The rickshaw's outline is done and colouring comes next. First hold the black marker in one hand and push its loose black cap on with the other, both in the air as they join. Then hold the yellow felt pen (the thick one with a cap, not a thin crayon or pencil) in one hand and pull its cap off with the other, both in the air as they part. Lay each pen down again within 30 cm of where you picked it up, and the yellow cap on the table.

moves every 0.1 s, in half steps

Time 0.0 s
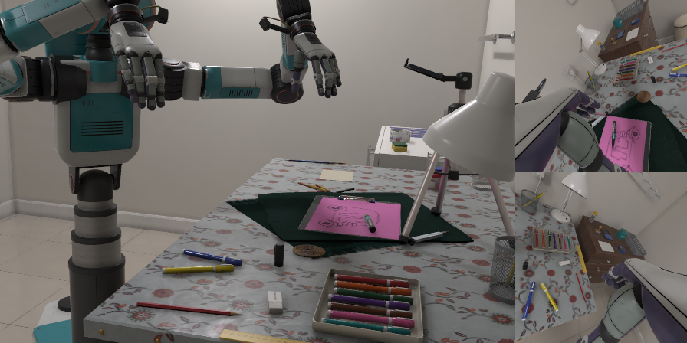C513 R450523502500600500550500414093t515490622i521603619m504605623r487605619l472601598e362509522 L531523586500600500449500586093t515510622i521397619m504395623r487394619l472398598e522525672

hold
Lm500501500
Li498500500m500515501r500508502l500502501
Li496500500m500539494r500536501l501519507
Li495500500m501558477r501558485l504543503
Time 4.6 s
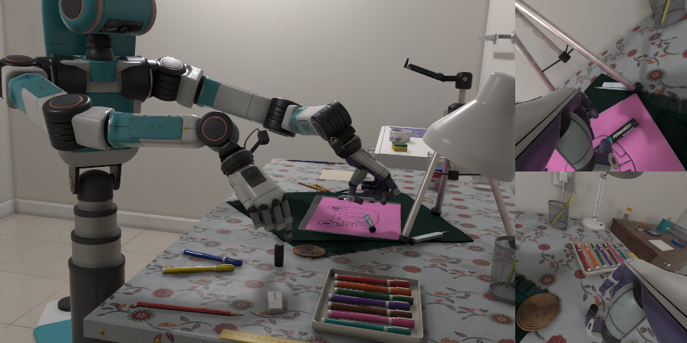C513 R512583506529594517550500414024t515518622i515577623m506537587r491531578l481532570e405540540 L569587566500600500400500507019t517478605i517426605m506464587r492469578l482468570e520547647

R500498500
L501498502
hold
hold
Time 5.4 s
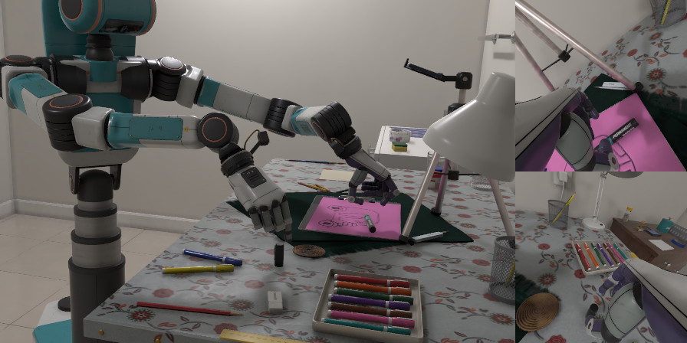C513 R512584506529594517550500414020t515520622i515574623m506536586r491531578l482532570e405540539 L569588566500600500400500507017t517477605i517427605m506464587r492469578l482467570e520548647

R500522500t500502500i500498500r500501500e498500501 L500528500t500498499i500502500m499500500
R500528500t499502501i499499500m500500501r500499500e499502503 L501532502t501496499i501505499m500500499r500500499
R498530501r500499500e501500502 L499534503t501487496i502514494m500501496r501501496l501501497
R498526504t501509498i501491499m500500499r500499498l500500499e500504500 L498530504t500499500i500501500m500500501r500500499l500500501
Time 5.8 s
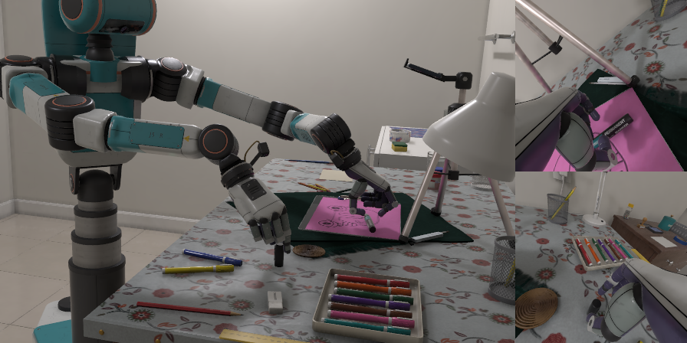C513 R513589506529594517550500414017t515522622i515572623m506536587r491531579l482532571e406540539 L569594565500600500400500506011t517474604i518431604m506464586r491469578l482468570e520550647

R499520505t502520494i503479496m500498496r500499496l501499497e499508503 L499524505t500497499i500503499m500500501r500500499l501500500
R498516501t500499500i500501500m500501500r500500499l500501500 L498516501t500505502i499494503m500499503r500500502l500499502
R498510497 L499510494r500500501
R498506497t499490503i498511501l500501502
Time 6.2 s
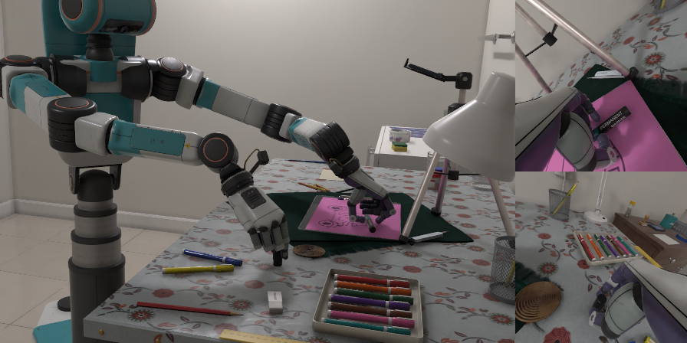C513 R513594507529594517550500414009t515528621i516567622m506536586r491531577l482532570e406541540 L569599567500600500400500506009t517472604i518432604m506464587r491469578l482468570e519552648

R498500497t500496501i499505500m500500501
Ri500501500 Lt500501500
hold
hold
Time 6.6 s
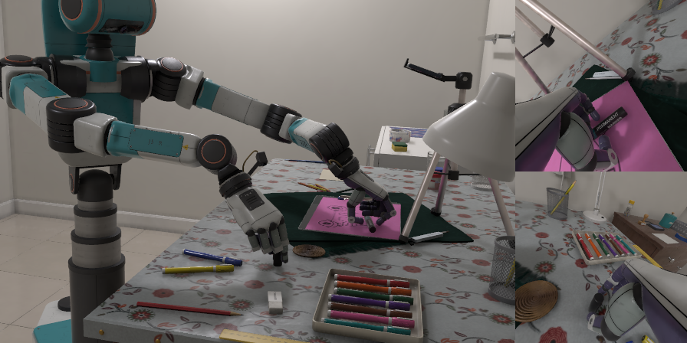C513 R512594506529594517550500413015t515524622i515571623m506536587r491531578l482532570e405541540 L569599566500600500400500507011t517474604i518431605m506464587r491469578l482468570e519552647

R502498503 L500498504
L502500503
L501506502
R500500500 L500508500
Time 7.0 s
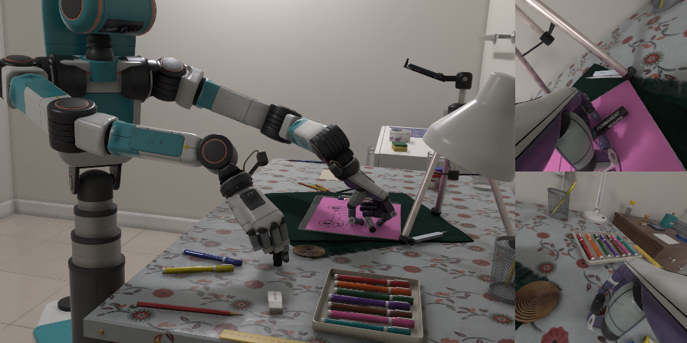C513 R512594506529594517550500414015t515524622i515571623m506536587r491531578l482532570e406541541 L569600566500600500400500506011t517474604i518431605m506464587r491469578l482468570e519552648

L500508500
L498508501
L500500500i499499501
hold
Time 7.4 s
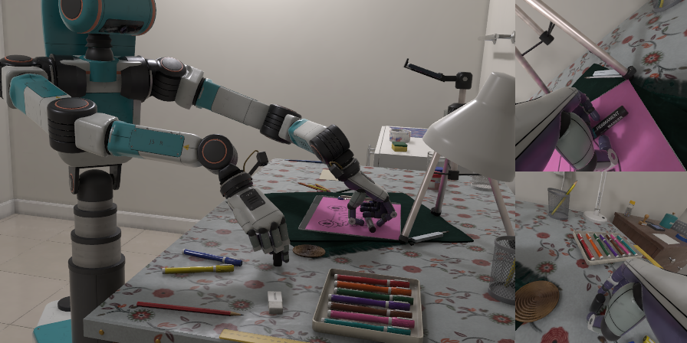C513 R512594506529594517550500414015t515524622i515571623m506536587r491531578l482532570e406541541 L569600566500600500400500506011t517474604i518432604m506464587r491469578l482468570e519552648

L498500501i499498502
hold
hold
hold
R500498500t500501500i500503500 Li500499501
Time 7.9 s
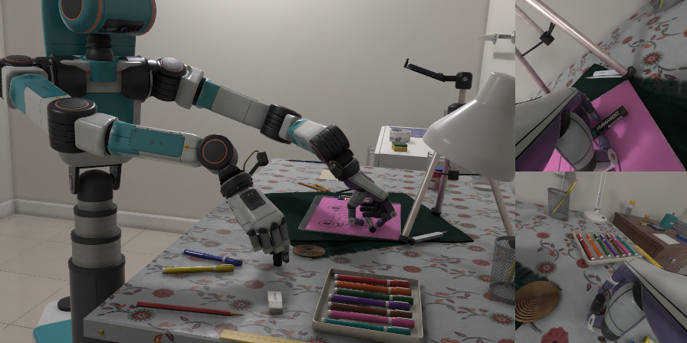C513 R512594506529594517550500414015t515524622i515571623m506536587r491531578l482532570e406541540 L569600566500600499400501506012t517474604i517431605m506464587r491469578l482468570e519552648

Rt500504500i500499500 Lt500496500i500503500
Rt500505500 Lt500495500i500505500
Rt500505500
Rt500504500i500498500 Lt500497500i501505499
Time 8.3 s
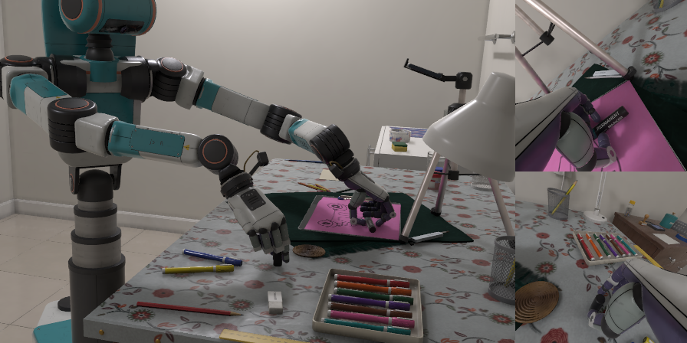C513 R512594506529594517550500414011t515528622i515570623m506536587r491531578l482532570e406541540 L569600566501600499400501506006t517470604i518434605m506464587r491469578l482468570e519552648

Rt500504500 Li501505499
Rt500504500i500498500 L497502499t500498500i501505499
Rt500504500 L497500502t500498500i500504500
Rt500504500i500498500 Lt501501500i500501500
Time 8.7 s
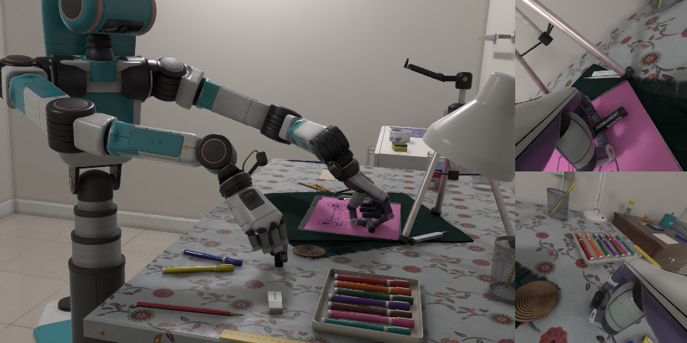C513 R512594506529594517550500413004t515533622i516568623m506536587r491531578l482532570e405541540 L569601566500600500400500507001t517468604i519439604m506464587r491469578l482468570e519552647

R503500501t500504500i500498500 Lt501493497i501507496m500501497r500501497l501501499
R504500500i500498500 L502500503t502487493i503513492m500502496r500501496l501501496
Rt500503500i500497500 L501500502t502483492i503515491m500502496r500501496l502501496
Rt500499500i500499500 Li503515491m500502496r500501496l502501496
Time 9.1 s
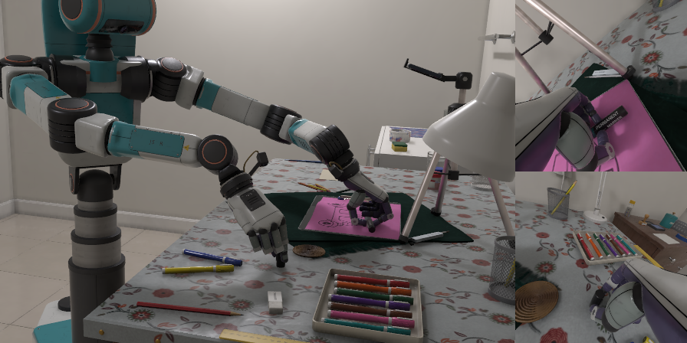C513 R512594506529594517550500414000t515536622i515567623m506536587r491531578l482532570e406541541 L569601566500600500400500506000t518466603i519441603m506465583r491470575l482469567e519552648

Rt501510496i501489498m500499498r500500498l501500499 Lm500502496r500501496l502500496
Rt502521490i503479494m500498496r500499496l501499496 Lt502484491i503515490m500501496r500501496l501501496
R497500499t504528485i505471490m500498496l502499496 L498500497502500499500m500501496r500501496l501501496
Rm500498496r500499496l502499496 Lt502484491m500501496r500501496l500501496
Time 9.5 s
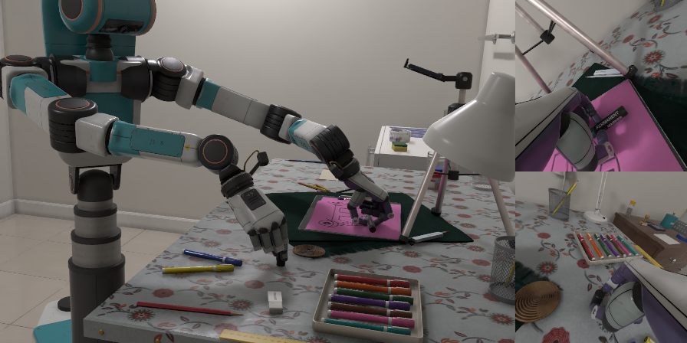C513 R512594506529594517550500414000t516538621i515564622m506535584r492531575l482531567e406542541 L569601567501600500400501506000t518465604i519441604m507467579r492471571l484470562e519552648

R498498497m500498496r500499496l502500496 L498500497500500500500m500501496r500501496
Rm500498496r500499496l501500496 Lm500501496r500501496
R501498502m500499496r500499496l501499496 L498502501m500501496r500500496l500499499
Rm500499496r500499496l501499496
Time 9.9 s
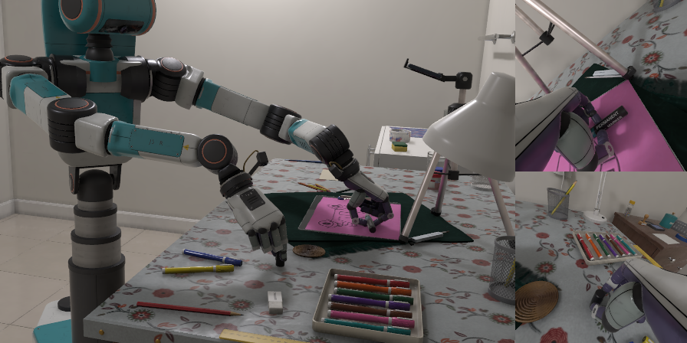C513 R512594506529594517550500414000t516538621i515564622m506533580r492530572l483531562e406541541 L569600566501600500400501506000t518465604i519441604m507468574r492472568l483470559e519552647

Rm500499496r500499496l500500496 Lm500500497r500500497l500499499
Rm500499496r500499496
Rt503526487m500499496r500500496 Lm500499498r500500497
R500500500m500499496r500500496l500500499
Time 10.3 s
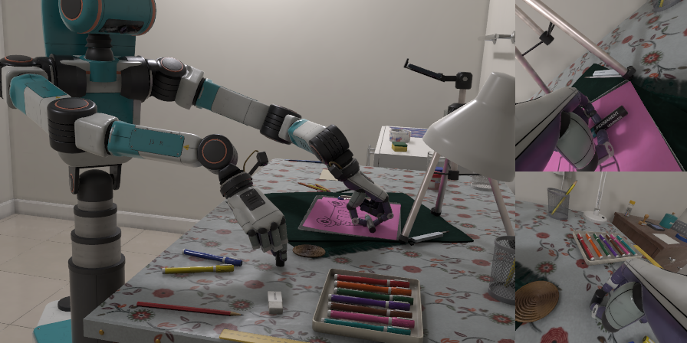C513 R512594506529594517550500414000t516538621i515564622m507532575r492528567l483531558e406542541 L569600566501600500400501506000t518465604i519441604m507468571r492472565l483469557e519552647

hold
Rm500500497r500500497
L500500500
R498492501 L500496500
